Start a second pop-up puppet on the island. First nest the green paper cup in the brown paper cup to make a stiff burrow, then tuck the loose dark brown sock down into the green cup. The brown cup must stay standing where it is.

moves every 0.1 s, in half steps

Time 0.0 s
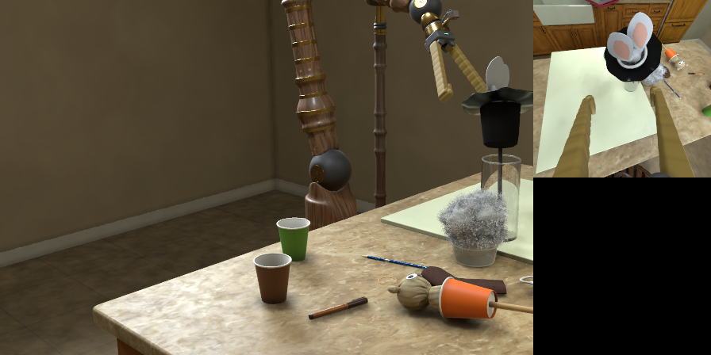C515 R636587752523573436416483449140

R500500500500500500475
R490504494500502500500
R475510486499506498500
R454518477496512497500
R435524466495518498500
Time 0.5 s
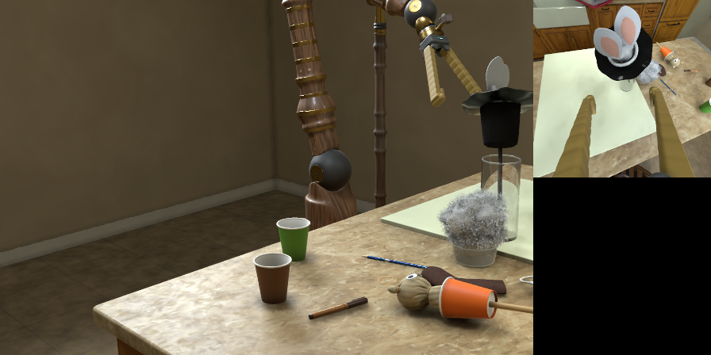C515 R629590748521572434413484454135

R422528459495522498500
R414532457496524497500
R411532454495524498500
R411534454495524498500
R411534454495526498500
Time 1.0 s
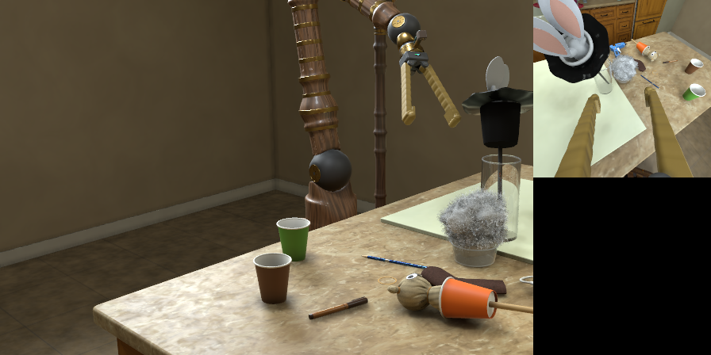C515 R606599736510569428405486473115

R409534455495526498500
R410532452495526498500
R408534453495526498500
R411534454493526499500
R409532455493526499500
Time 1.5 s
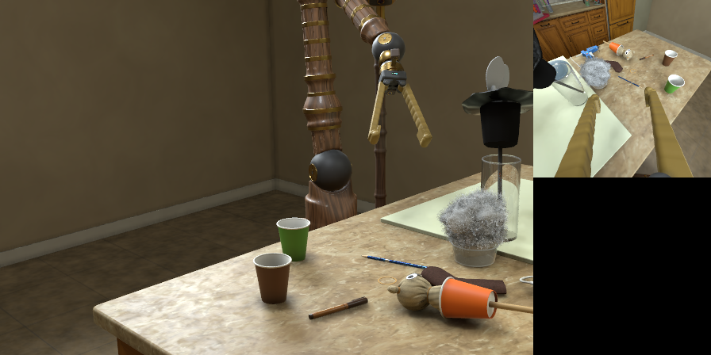C515 R582608723496566425401489496115

R411532454495526498500
R410532452495526498500
R410532452495526498500
R411534454495526498500
R411532454495526498500
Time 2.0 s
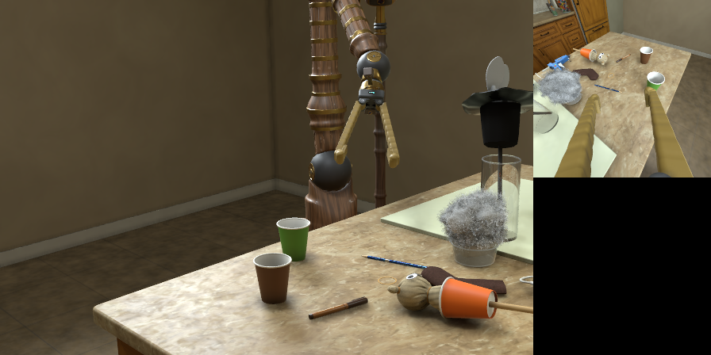C515 R558618711482563425402493518115

R411532454493526499500
R411534454493526499500
R411534454495524498500
R410532452495524498500
R410532452495526498500
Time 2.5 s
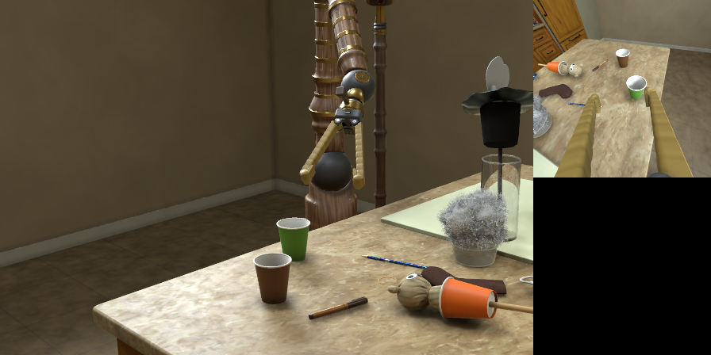C515 R533627698468561427408497538115

R419530457495524498500
R429526463496522500500
R444520471496516500500
R462512479496512500500
R480506488
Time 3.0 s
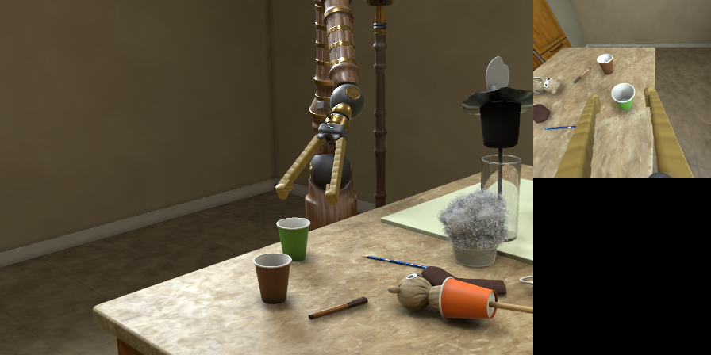C515 R518633690459560431414501551115

hold
hold
hold
hold
R491512487500500500485
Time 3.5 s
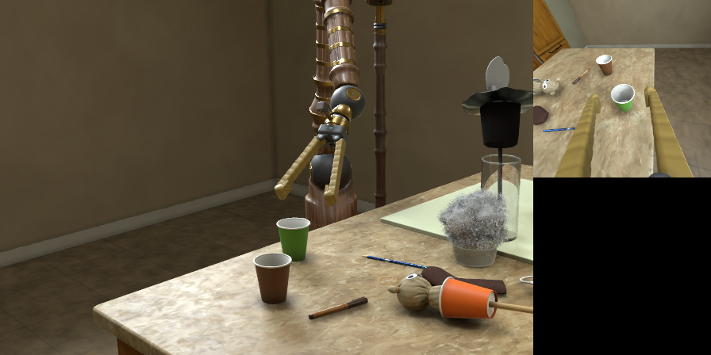C515 R518633690458559431414500552115

R483526473
R475536461
R472538456
R477534460
R482526469
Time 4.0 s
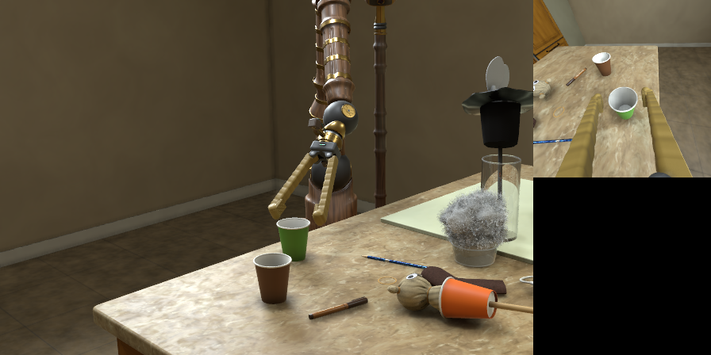C515 R512643679459559431414500552100

R485520476
R488518481
R494508489
hold
hold
R500500500500500500473
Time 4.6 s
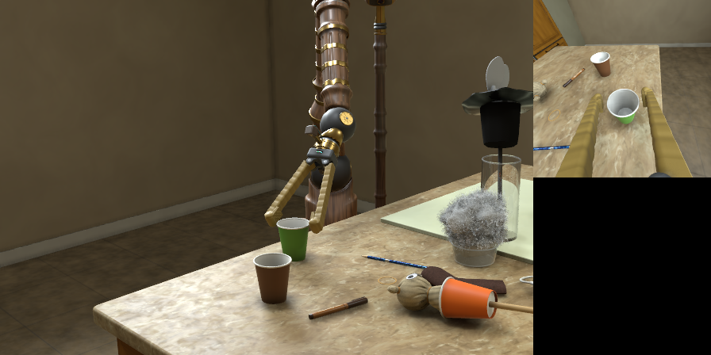C515 R510646676458559431414500552100

hold
hold
hold
hold
hold
hold
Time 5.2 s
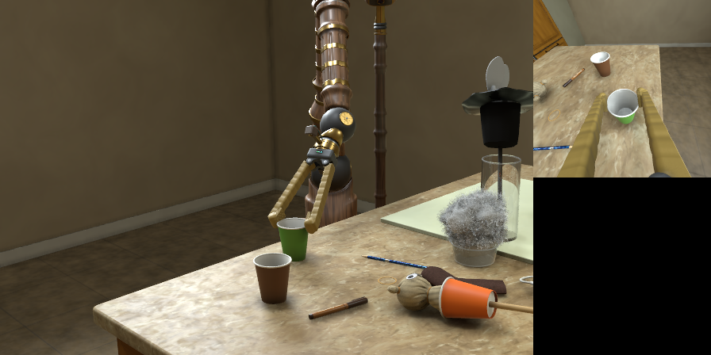C515 R510646676458559431414500552076

hold
R500498500500500500497
hold
hold
R500500500
hold
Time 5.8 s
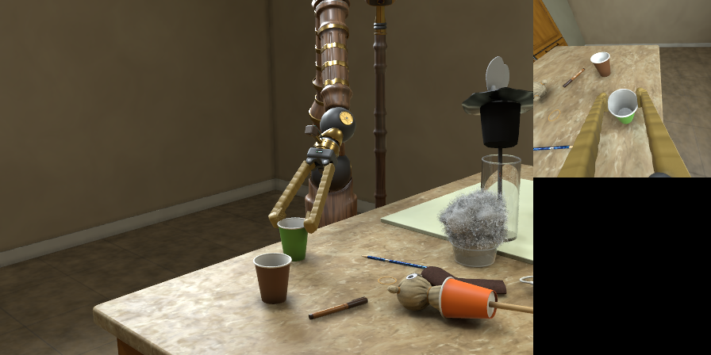C515 R510646676458559431414500552073

hold
hold
R498482496
R498462492
R497440486
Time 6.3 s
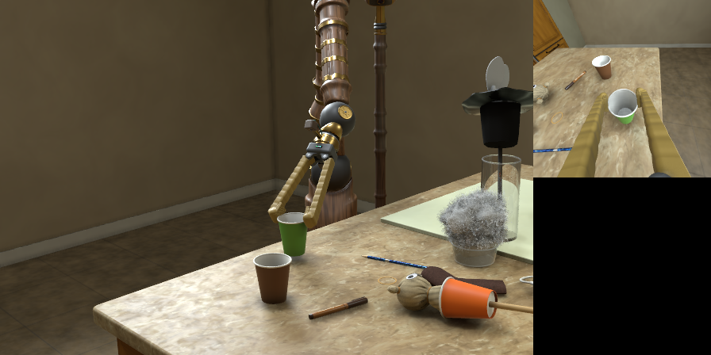C515 R509640674458559431414500552072

R494424480
R493412470
R490412460
R486426442
R482446423
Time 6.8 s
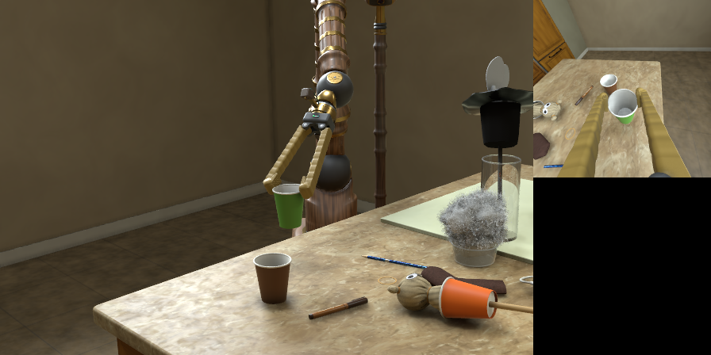C515 R507619663459560431414500552072

R478470410
R475486405
R476498402
R479500403
R479502403496502502500
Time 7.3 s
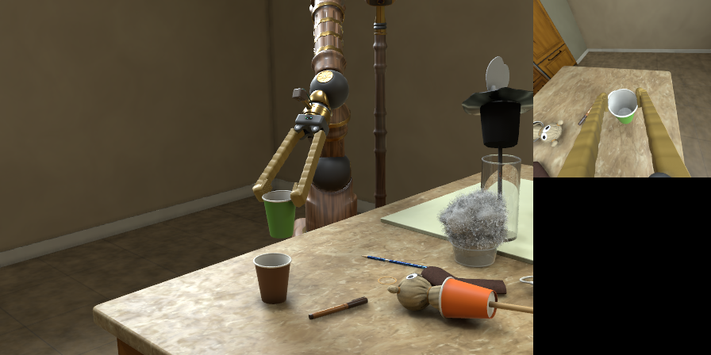C515 R501617637458560432415500552072

R478504406
R478504415
R481500429
R487498448
R492500468
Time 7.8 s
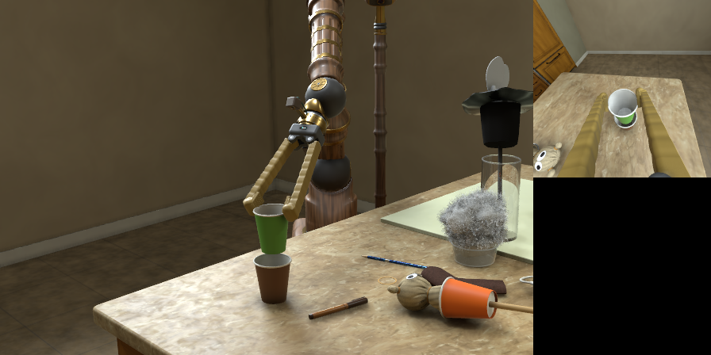C515 R497618617458560432415500553072

R497498486
R500498496
hold
R500500500
hold
hold
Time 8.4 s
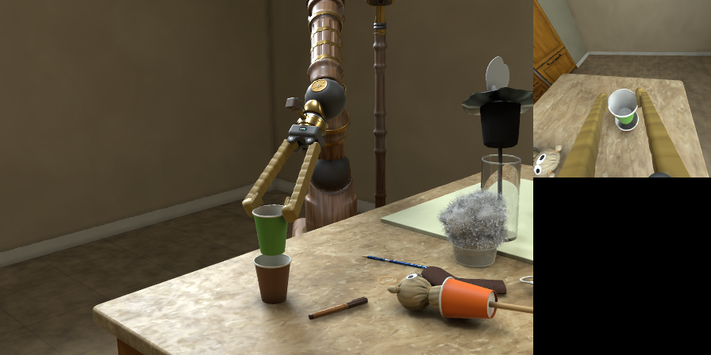C515 R496618616458559431415500553072

R500516500
R500534500
R498550501
R498556501
R498554501
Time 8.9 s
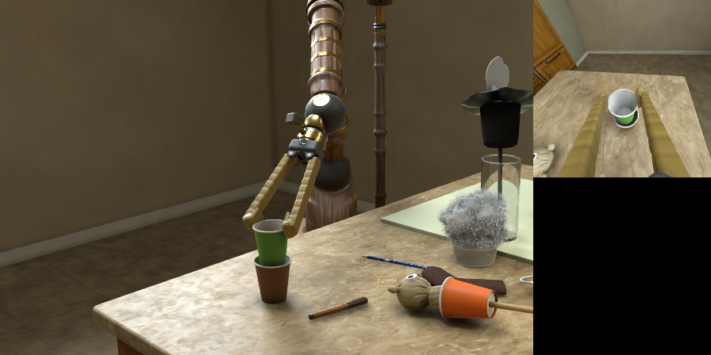C515 R496626616458559431415500553072

R500542500
R500532500
R500526500
R500522500
R500518500502500499524
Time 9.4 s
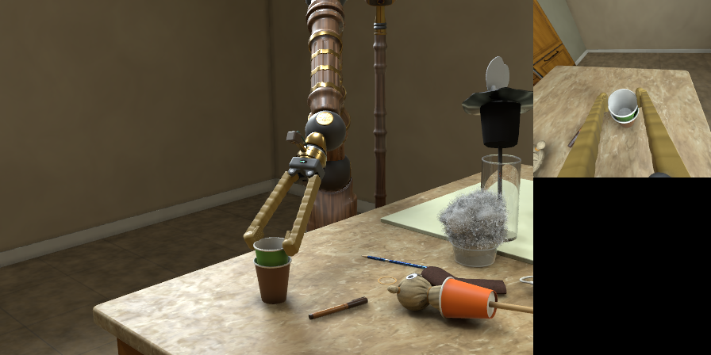C515 R496637616458559431415500553072

hold
hold
hold
hold
hold
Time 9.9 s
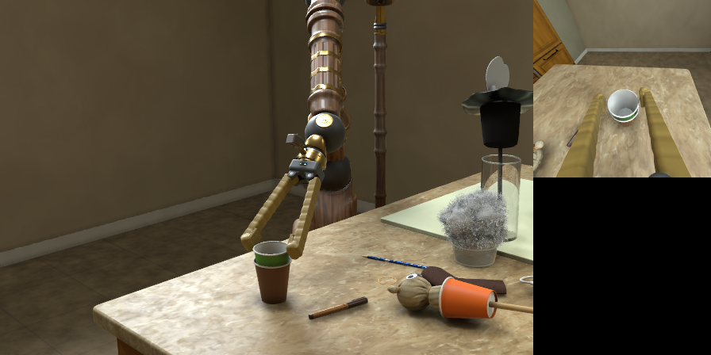C515 R496638616458559432415500553094

hold
hold
hold
hold
R500480500
R501458502500498500484
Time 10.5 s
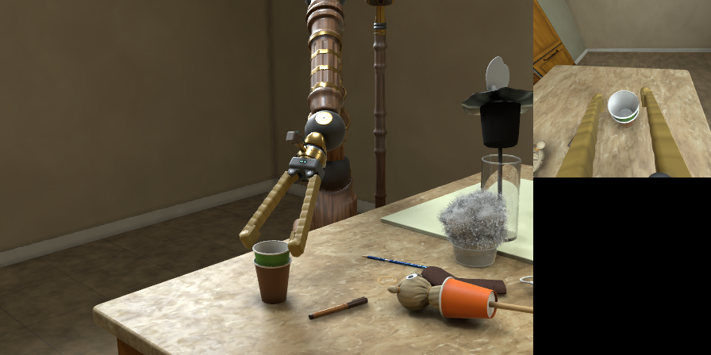C515 R496635616458559431415500553096

R506436503501496502500
R514426506502490504500
R533446512504480507500
R547472516504470512500
R553494520505466513500
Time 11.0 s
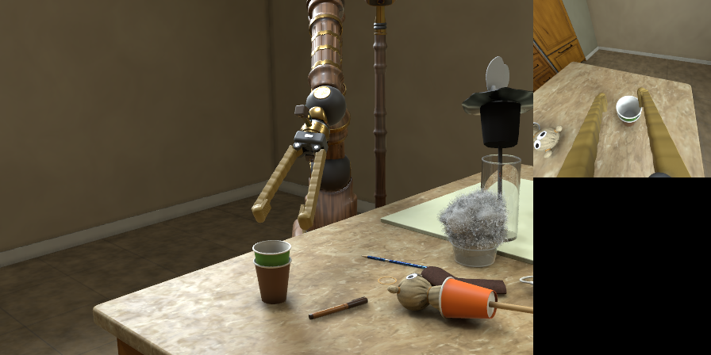C515 R504623619466559427407492537080

R559502521505466509500
R573506527504466498500
R589508532501468488500
R599508538499470480500
R602512539499470476500
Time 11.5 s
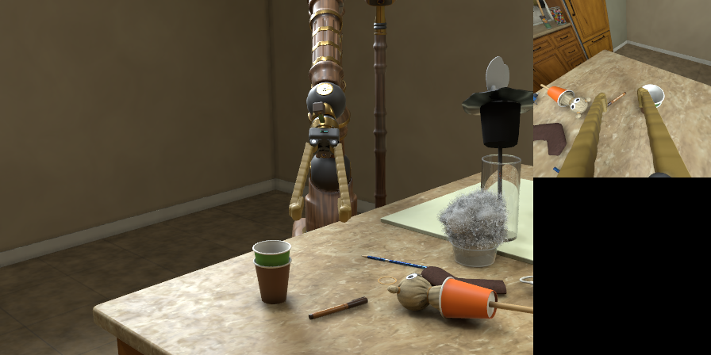C515 R527624627492560421400498509080

R600510540500468478500
R596514538500466482500
R585510532497464490500
R571508528497462499500
R568508526498462505500
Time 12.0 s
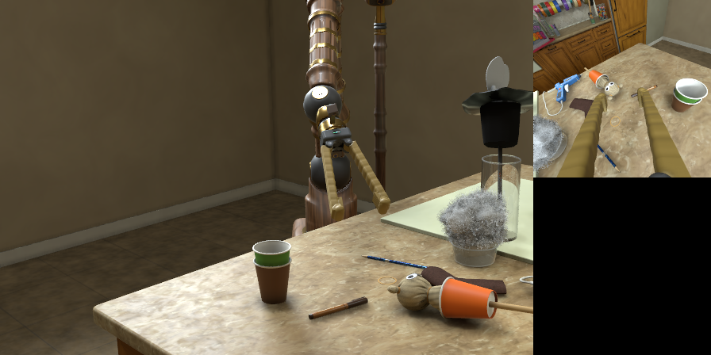C515 R549626636521559422403505478080

R570514526499464507500
R578526529498468505500
R585540532499472503500
R583552533499480503500
R578558532500488500500
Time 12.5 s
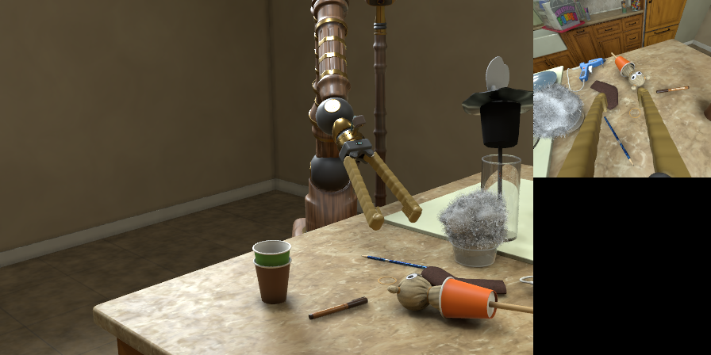C515 R571636645535559428410499456080

R568558526
R556552520
R540538515500498500500
R526524511
R513512507
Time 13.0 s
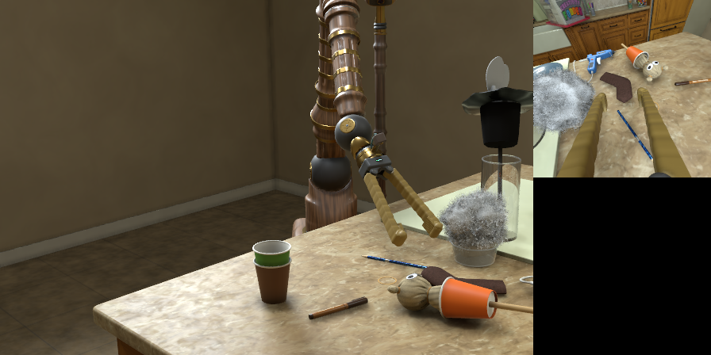C515 R582647650537559428411500454080

hold
hold
hold
hold
R503508489
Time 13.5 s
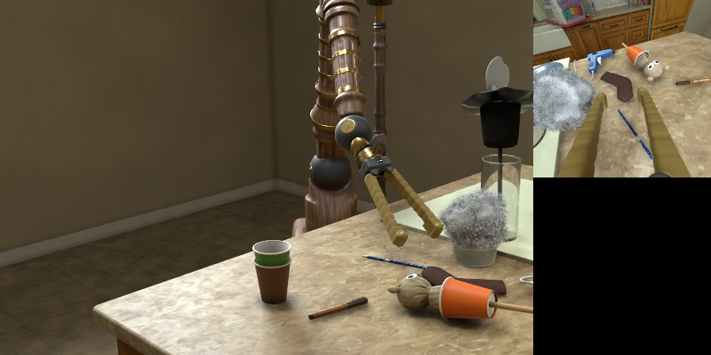C515 R582647650537559428411500454080

R506520477
R511532465
R514540461
R515540463
R512536467
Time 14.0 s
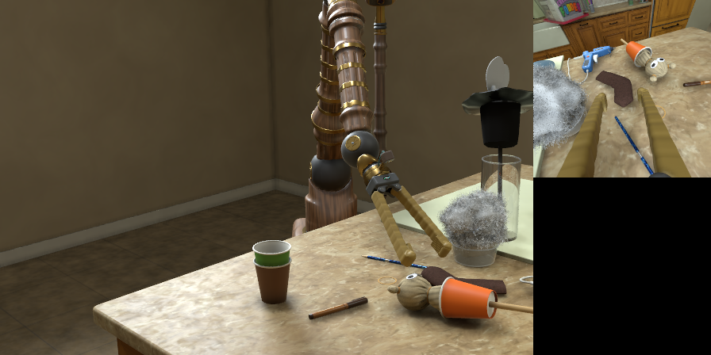C515 R586656640537559429411500454080

R509528475
R509524482
R506518486
R503516489
R502510495
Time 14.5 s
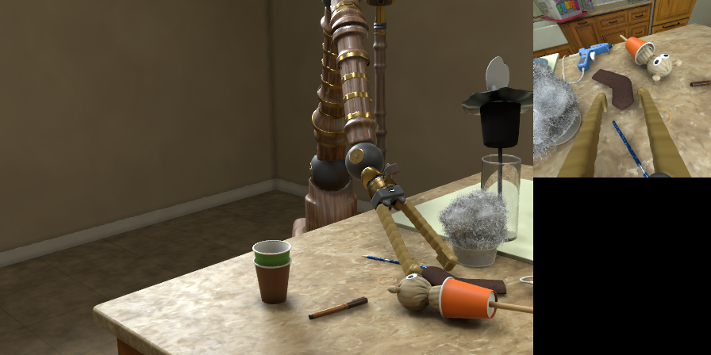C515 R588662636537559428411500454080

hold
hold
R500498500500500500460
R500498500500500500460
R500498500500500500460
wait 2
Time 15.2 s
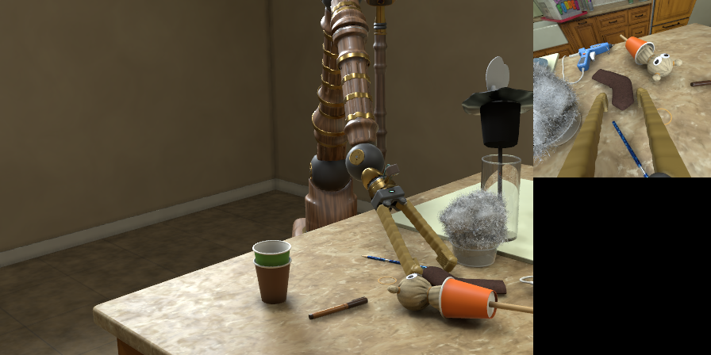C515 R588662636537559428411500454072

R500500500500500500460
R500500500500500500460
R500500500500500500490
R500498500500500500490
R500498500500500500490
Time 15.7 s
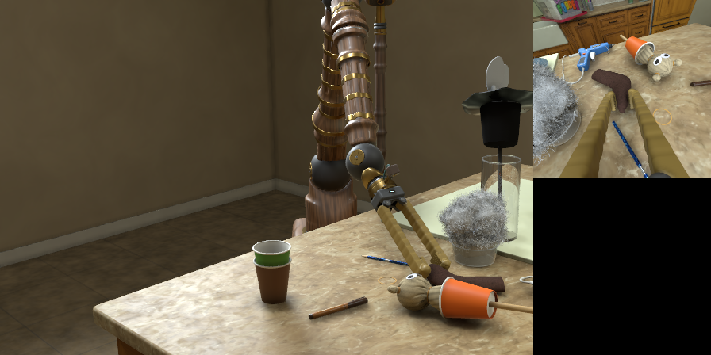C515 R588662636537559428411500454033

R500500500500500500490
R500500500500500500490
R500500500500500500490
R500498500500500500490
R500498500500500500490
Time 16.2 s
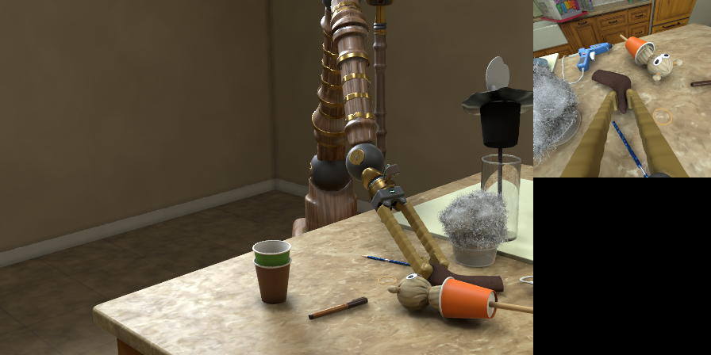C515 R588662636537559428411500454023

R498500501500500500490
R498500501500500500490
hold
hold
hold
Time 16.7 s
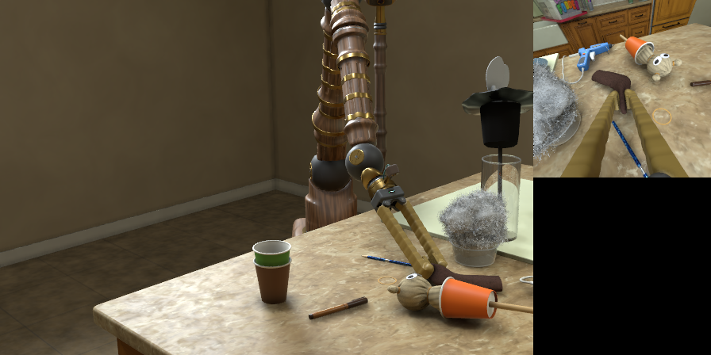C515 R587662636537559428411500454015

hold
hold
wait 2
R500480500
R500456500
R500432500
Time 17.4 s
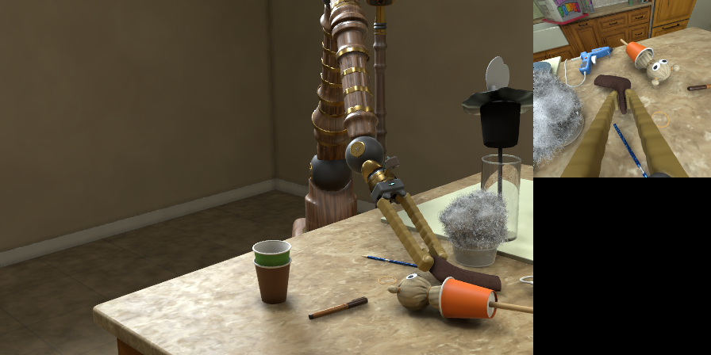C515 R587656636537559428411500454016

R500418500
R500404500
R500402500
R498400501500502500500
R490406498497506504500
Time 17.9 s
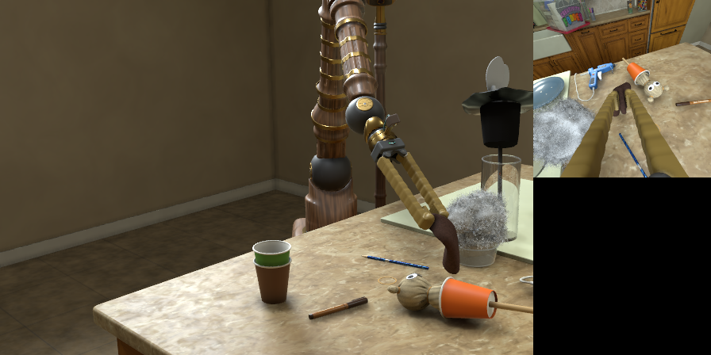C515 R587633636536559428411500455016

R470428495494514510500
R451450492493524517500
R442468492493528522500
R438474494495528525500
R436478495498530526500
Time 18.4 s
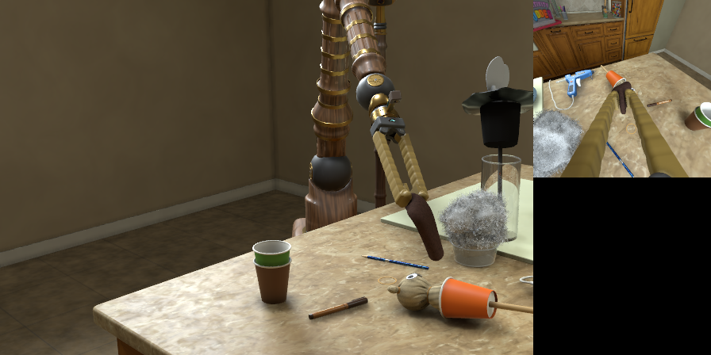C515 R573619634509560420405481475015

R440474493500530525500
R449476493503524519500
R460482496506520512500
R467488497509516509500
R465488498510516506500
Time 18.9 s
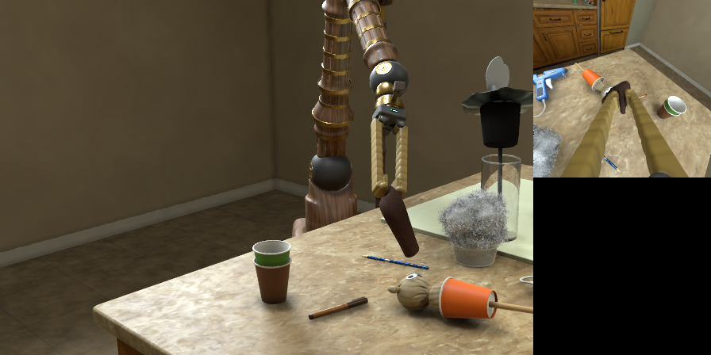C515 R561614632486563424405469492015

R453482496514522506500
R441476495522528507500
R436476495523530506500
R434476494523530506500
R434474494523530509500
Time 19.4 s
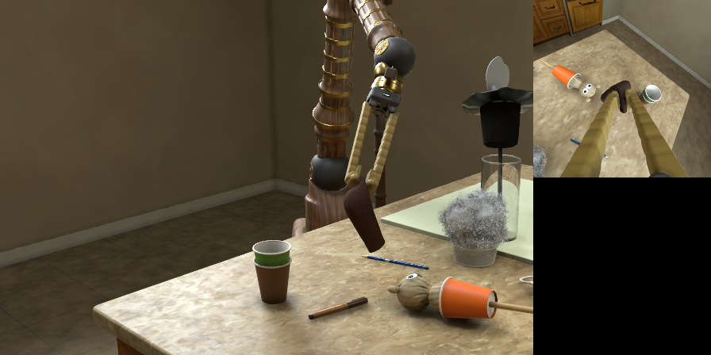C515 R546609631468574441406466507015

R435476496523530509500
R435474496523530509500
R434474494523530509500
R434474494523530509500
R434474494523532509500
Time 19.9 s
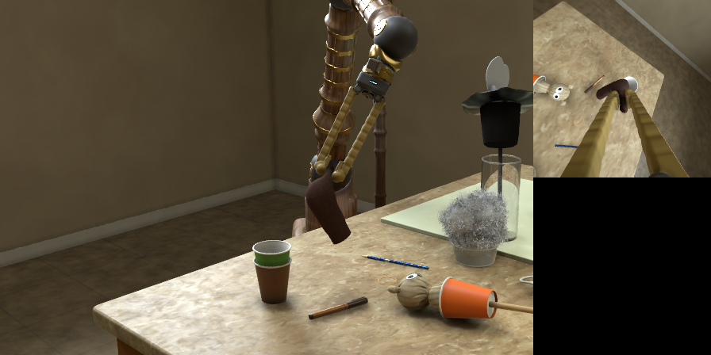C515 R527601630451582472413456524015

R429476494523530509500
R422478493520528508500
R419484493517522507500
R421490492513516507500
R426496492507510505500
